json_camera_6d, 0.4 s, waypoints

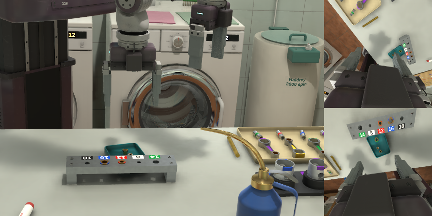R -67 -19 1184, -4 93 36, -99 1 -14, 94. L 101 -113 1215, -5 93 37, -54 29 -79, 94. Camera 1390, 5 -93 -37
{"right": {"position": [-0.067, -0.019, 1.184], "rotation": [0.132, 0.366, -0.921, -0.990, 0.009, -0.138], "gripper": 0.094}, "left": {"position": [0.101, -0.113, 1.215], "rotation": [0.838, 0.243, -0.489, -0.543, 0.286, -0.789], "gripper": 0.094}}

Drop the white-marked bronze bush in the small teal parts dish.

{"done": true}
